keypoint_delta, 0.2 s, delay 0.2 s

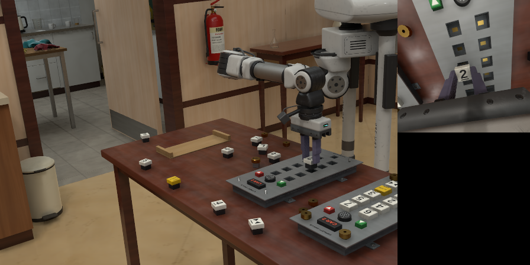R 278 511 1298, 1 100 0, -54 0 84, 29. Base. Camera 585, -2 30 95, 100 8 0

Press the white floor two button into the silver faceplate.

R500511500494500508505500492 B500500500
